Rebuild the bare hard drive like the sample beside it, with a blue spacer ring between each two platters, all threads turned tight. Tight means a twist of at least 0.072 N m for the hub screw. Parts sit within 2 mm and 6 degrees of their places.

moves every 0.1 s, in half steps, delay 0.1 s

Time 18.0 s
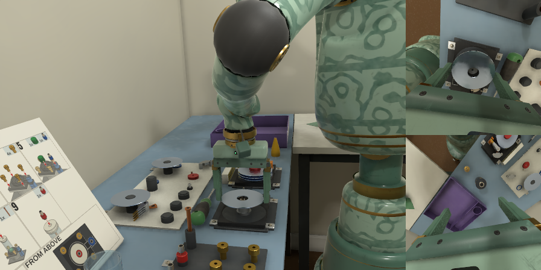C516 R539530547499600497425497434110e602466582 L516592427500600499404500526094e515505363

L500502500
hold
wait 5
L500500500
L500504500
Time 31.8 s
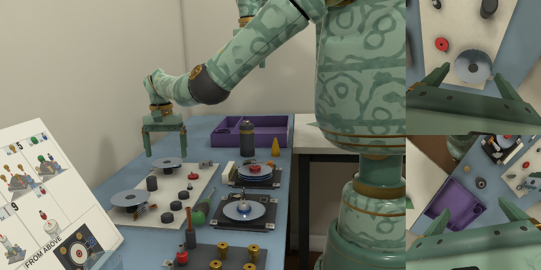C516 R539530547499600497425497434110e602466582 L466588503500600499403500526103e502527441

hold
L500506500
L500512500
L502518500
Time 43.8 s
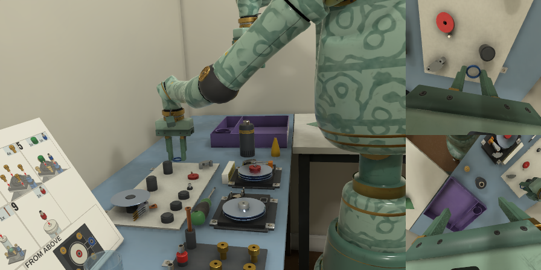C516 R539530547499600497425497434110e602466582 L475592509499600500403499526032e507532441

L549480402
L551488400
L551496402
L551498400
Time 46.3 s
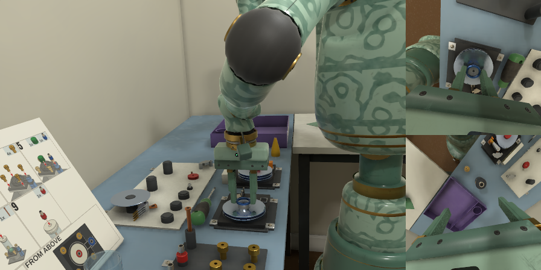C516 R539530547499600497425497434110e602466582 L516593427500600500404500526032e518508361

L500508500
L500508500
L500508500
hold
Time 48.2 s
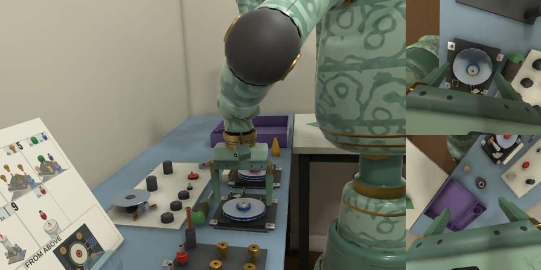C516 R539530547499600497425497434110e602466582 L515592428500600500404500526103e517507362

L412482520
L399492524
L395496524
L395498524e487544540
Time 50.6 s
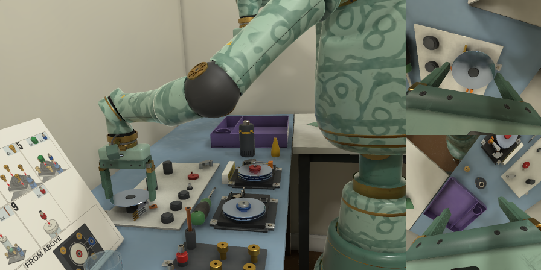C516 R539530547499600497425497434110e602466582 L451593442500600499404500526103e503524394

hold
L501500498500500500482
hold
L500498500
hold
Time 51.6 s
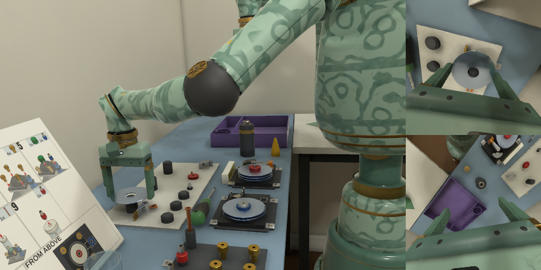C516 R539530547499600497425497434110e602466582 L451591442500600499404500526094e502523393

L570486484500500500500
L590494479
L599498477e529478438
L600500479
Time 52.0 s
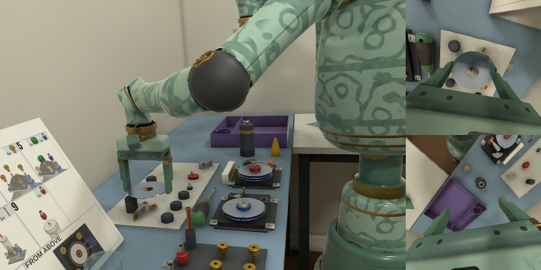C516 R539530547499600497425497434110e602466582 L467588438499600499404499526094e508518378

L600500479
L599500477
L601500476
L601500476
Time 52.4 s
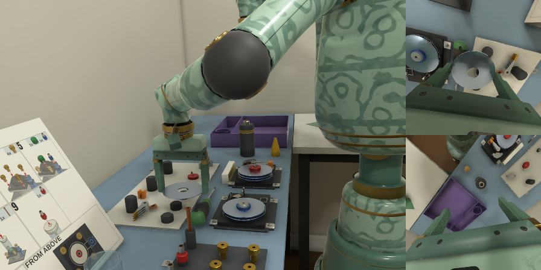C516 R539530547499600497425497434110e602466582 L486588434499600499404499526094e511512370

L601502476
L599504477
L582510481e520494481
L564516485e524508486
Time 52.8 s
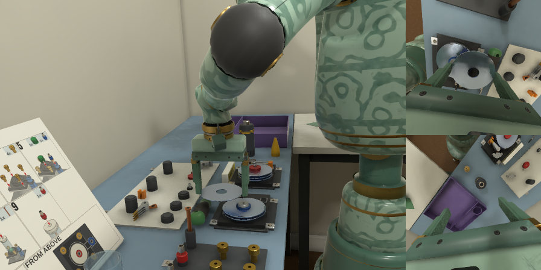C516 R539530547499600497425497434110e602466582 L510588429499600499404499526094e515505362

L539520491e521516493
L518520496
L504514499
hold
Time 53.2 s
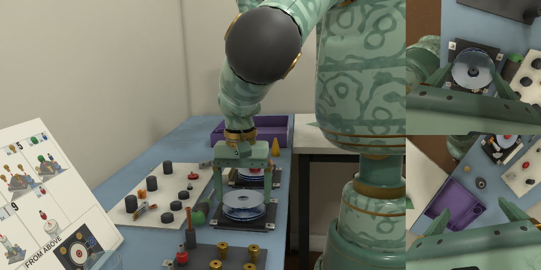C516 R539530547499600497425497434110e602466582 L517592427500600499404500526094e518508361

L500500500
hold
hold
L500502500
L500506500
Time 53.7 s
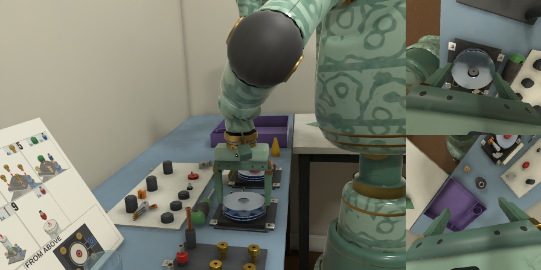C516 R539530547499600497425497434110e602466582 L517593427500600499404500526094e519509362

L500508500
L500506500
L500506500
L500506500
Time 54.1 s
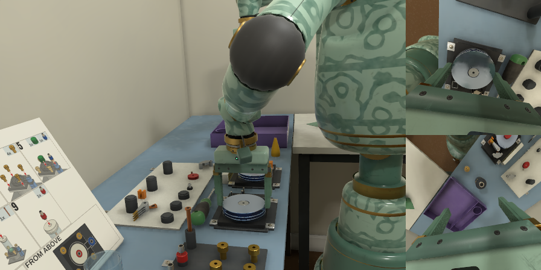C516 R539530547499600497425497434110e602466582 L517594427500600499404500527094e519510362

L500504500
hold
hold
L500500500
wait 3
L500500500500500500510
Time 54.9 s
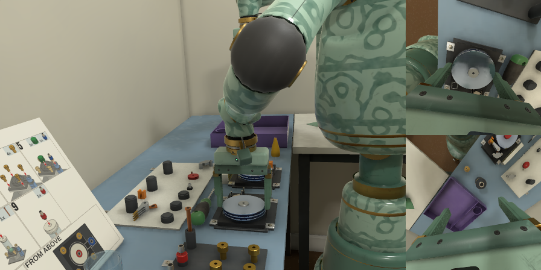C516 R539530547499600497425497434110e602466582 L516595427500600499404500526094e520510362

L500500500500500500509
hold
hold
L502494500
L500484500
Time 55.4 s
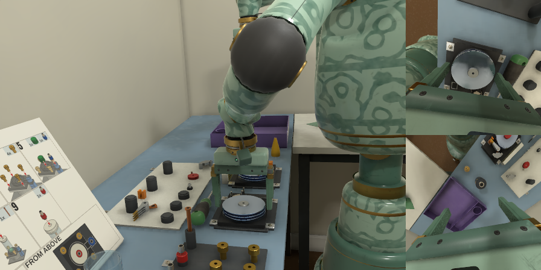C516 R539530547499600497425497434110e602466582 L516595427500600499404500526103e520510362

L489474505500492500500
L465468518500476500500
L442472532500458500500
L419482541500444500500
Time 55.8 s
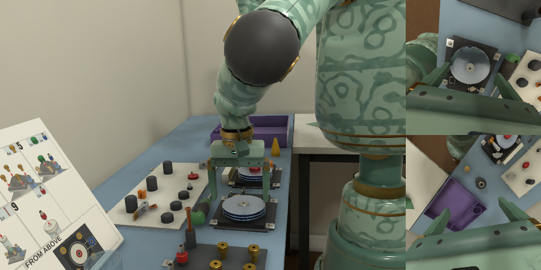C516 R539530547499600497425497434110e602466582 L513590429500600499402500518103e517508362

L407490548500434500500
L403496551500432500500
L401498552500430500500
L401498550500430502500e481548568
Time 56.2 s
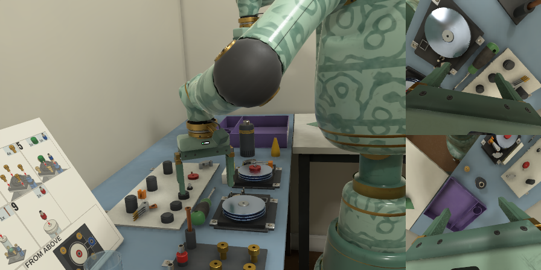C516 R539530547499600497425497434110e602466582 L494588439500600499404500472103e514518372

L403498549500430502500e478544575
L403500549500432502500
L403500549500432502500
L410500546500436502500
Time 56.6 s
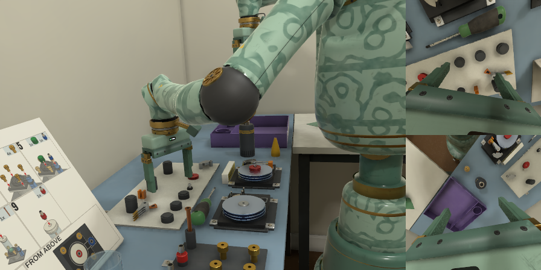C516 R539530547499600497425497434110e602466582 L472588450501600499432500427103e508527389

L423500538500446502500
L446500525499462502500
L469500515499478502500
L487500505
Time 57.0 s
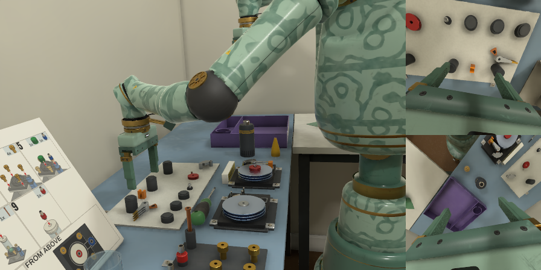C516 R539530547499600497425497434110e602466582 L456588459501600499466499406103e502528405

L498500499500498502500
hold
hold
L500498500500500502460
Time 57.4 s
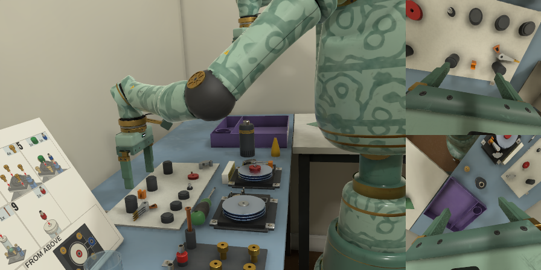C516 R539530547499600497425497434110e602466582 L454588459500600499470499405103e502528406

L500498500500500502460
L500500498500500500460
L500500498500500500460
L502500500500500500461
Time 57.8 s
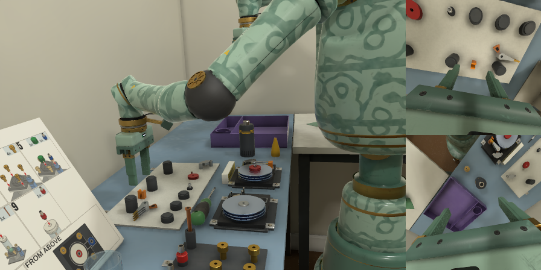C516 R539530547499600497425497434110e602466582 L454588459500600499470499405058e502528406

hold
L500502500
L500510498
L500524498
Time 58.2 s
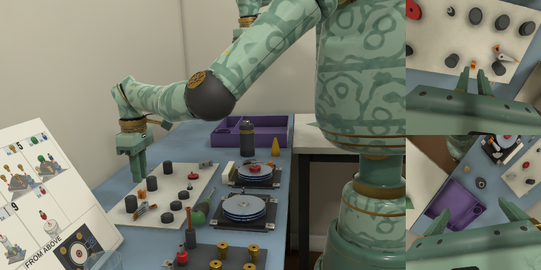C516 R539530547499600497425497434110e602466582 L454588459500600499470499405019e502528406

L500538500
L500544500
L500534500
L502520500
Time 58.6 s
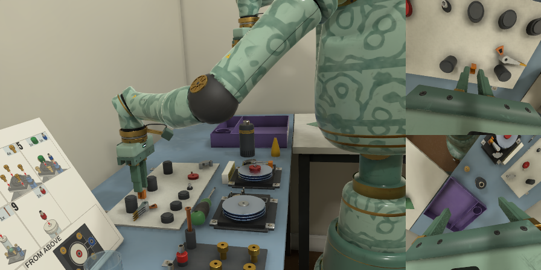C516 R539530547499600497425497434110e602466582 L454597459500600499470499405019e503531409

L502508500
hold
hold
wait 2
L502500500500500500489
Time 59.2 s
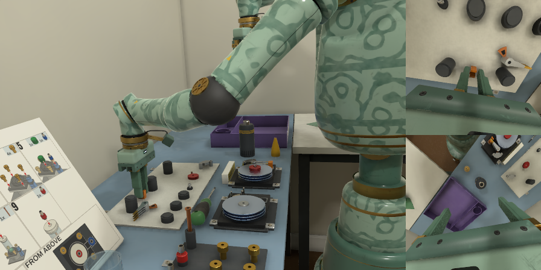C516 R539530547499600497425497434110e602466582 L454598459500600499470499405019e504531409

hold
L500500500
hold
L500496500500500500496
L502484500
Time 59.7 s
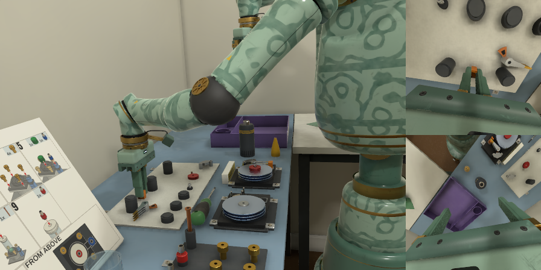C516 R539530547499600497425497434110e602466582 L454598459500600499470499405012e504531409

L508470498500506502500
L525458492500516500500
L548454487500526500500
L574462481500540498500e517494439
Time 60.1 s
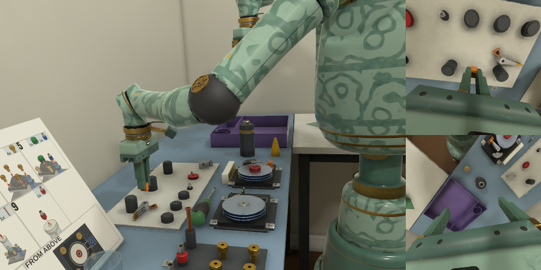C516 R539530547499600497425497434110e602466582 L457591458499600499462499407011e504530405

L591472477500552498500
L599482475500556498500
L600490473500558498500
L600494473500558498500
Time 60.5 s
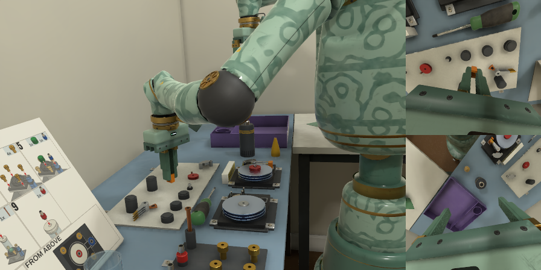C516 R539530547499600497425497434110e602466582 L479586453498600500427499432011e509527387

L601496475500558498500
L601500475500558498500e525486455
L600500473500558498500e526488461
L600502473498558499500
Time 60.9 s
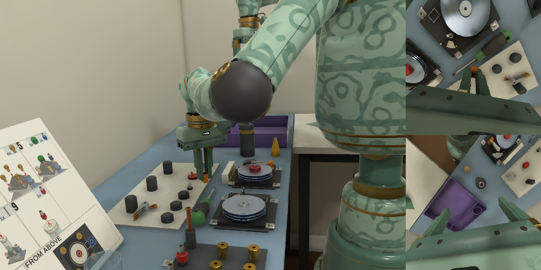C516 R539530547499600497425497434110e602466582 L501585447499600500405499470011e514523376

L600504473498558499500
L599508475500558500500
L593516476500554500500
L577528478500544498500
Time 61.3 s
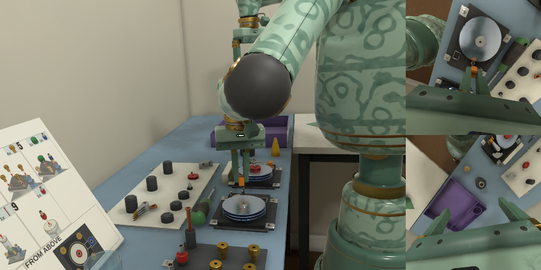C516 R539530547499600497425497434110e602466582 L520587442499600500400499507011e517521371

L556534485500530498500
L529530493500516500500
L510524498
hold
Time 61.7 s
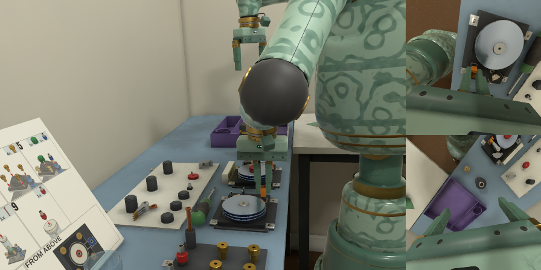C516 R539530547499600497425497434110e602466582 L530593439500600500404500527011e523523369

hold
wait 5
L498500500
L498504500
L500508500
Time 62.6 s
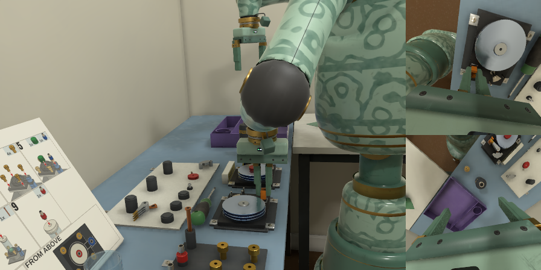C516 R539530547499600497425497434110e602466582 L530594439500600500404500526011e523524369

L500510500500502500500
L500508500
hold
hold
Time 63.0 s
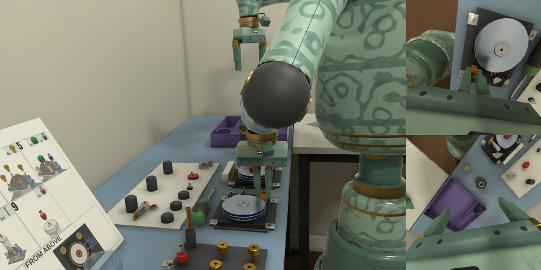C516 R539530547499600497425497434110e602466582 L529596439500600500404500527011e523524370

L500500500500500500510
L500500500500500500508
L500498502
L500488502
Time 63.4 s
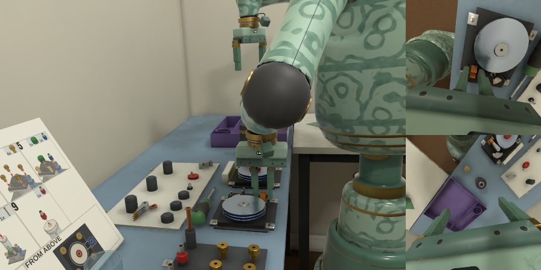C516 R539530547499600497425497434110e602466582 L529596439500600500404500527021e523525370

L500478500
L489468498
L472466496
L444472497502502500500
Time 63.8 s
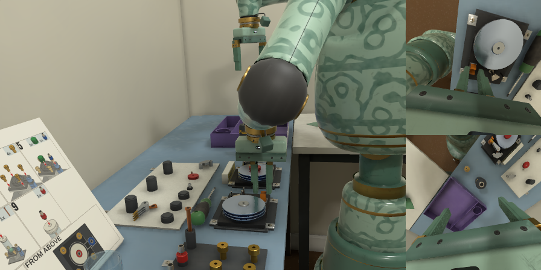C516 R539530547499600497425497434110e602466582 L528592439500600500404500527019e522523369

L417482495502504500500e468458493
L402490492502504500500e470462497
L398496493502504500500
L396498493502504500500
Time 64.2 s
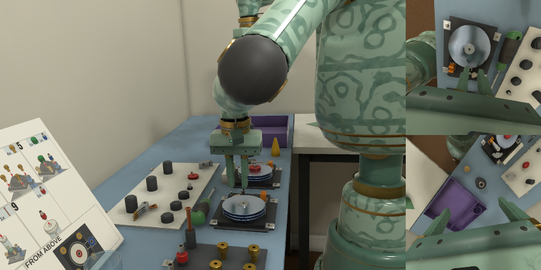C516 R539530547499600497425497434110e602466582 L509588438500600501405500530019e513513368

L395498491502504500500
L395498491502504500500
L395498491502504500500
L396498493502504501500
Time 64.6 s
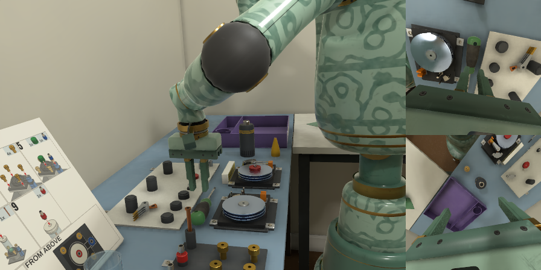C516 R539530547499600497425497434110e602466582 L486588436501600502405501533019e509511371

L398500493502504501500
L404500494502504500500
L412500494502504500500
L433500495502504501500
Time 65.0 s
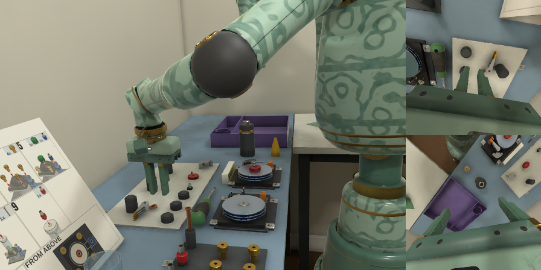C516 R539530547499600497425497434110e602466582 L464588435503600504406501535019e505515378

L458500495
L481500498
L494498499
hold
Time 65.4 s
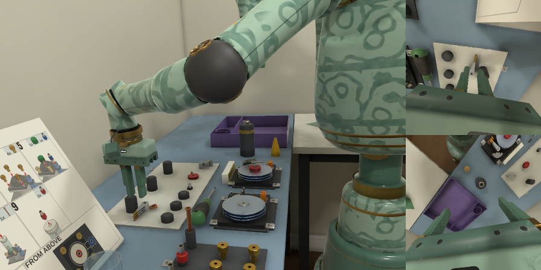C516 R539530547499600497425497434110e602466582 L456588434502600505407500537019e504516381

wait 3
L502500500
hold
hold
L502498500500500500496
hold
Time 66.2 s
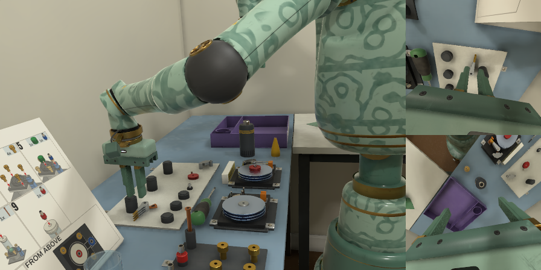C516 R539530547499600497425497434110e602466582 L456588434502600505407500537019e504516381

L502500500
L502506501
L503514505500502500500
L501528506
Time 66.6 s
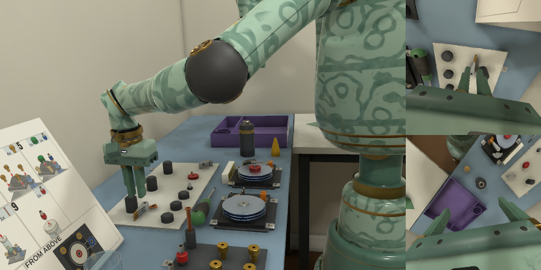C516 R539530547499600497425497434110e602466582 L457588434502600505407500537015e504516381

L500540502
L502536500
L502526500
L500512500
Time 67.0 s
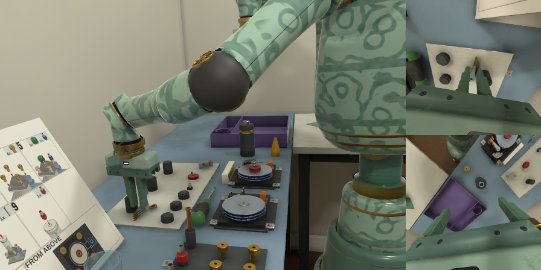C516 R539530547499600497425497434110e602466582 L457596435502600504407500537015e505520384

L500504500
hold
hold
L502498500500500500485
hold
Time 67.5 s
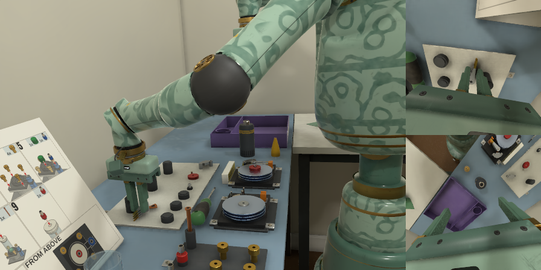C516 R539530547499600497425497434110e602466582 L457597435502600505407500537015e506521385

hold
hold
L500494500
L500482500
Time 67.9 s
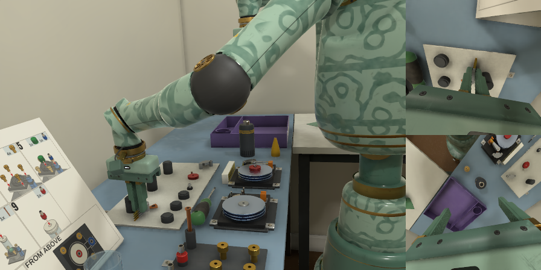C516 R539530547499600497425497434110e602466582 L457597435502600504407500537009e506521385

L510468500500492500500e501490487
L533456503498476499500
L556452503498460499500
L578462507497444497500
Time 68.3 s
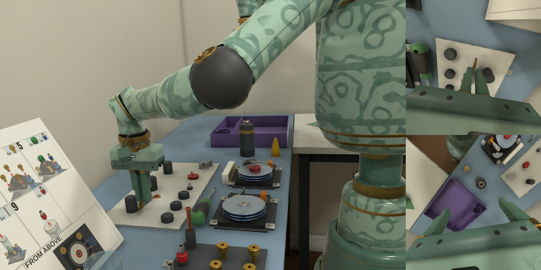C516 R539530547499600497425497434110e602465582 L461590436501600504403500526009e506518381

L592474507497434497500
L596484508497432497500
L596490508497432497500
L596494508497430497500
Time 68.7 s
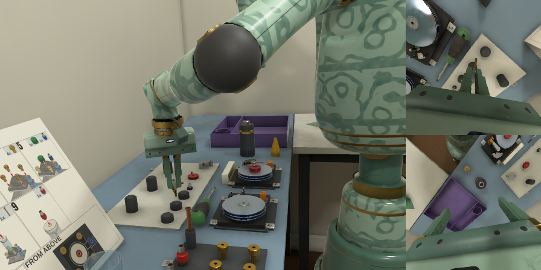C516 R539530547499600497425497434110e602465582 L480585437500600502402501478009e508511373

L598498508497430497500
L598498508498432499500e518512490
L596500508498432499500e521522493
L596500508498430499500e524530498
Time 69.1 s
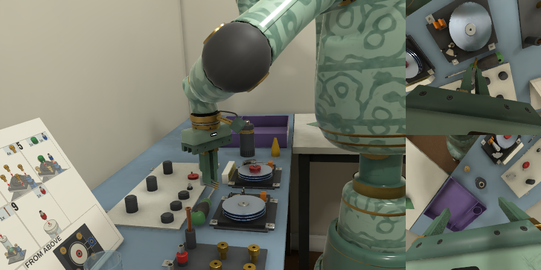C516 R539530547499600497425497434110e602466582 L501584439500600501426500433009e511511370

L592502507498432500500e529536501
L584506507498438500500e533542503
L567510505500450500500
L537516502500472500500
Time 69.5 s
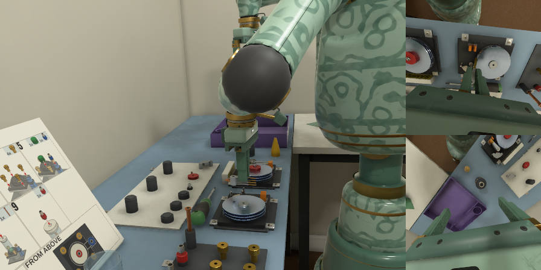C516 R539530547499600497425497434110e602465582 L520585441500600499465499406009e517518370

L516518500500488500500
hold
hold
hold
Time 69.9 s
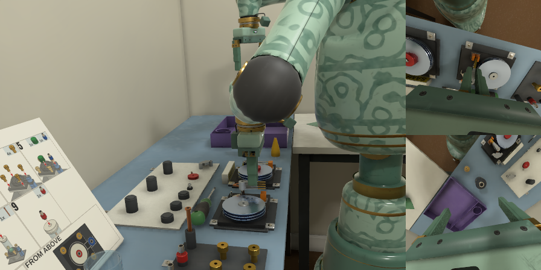C516 R539530547499600497425497434110e602465582 L524588441500600499474499404009e520522370

hold
hold
L498500500
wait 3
L500500500
L500504500500502500500
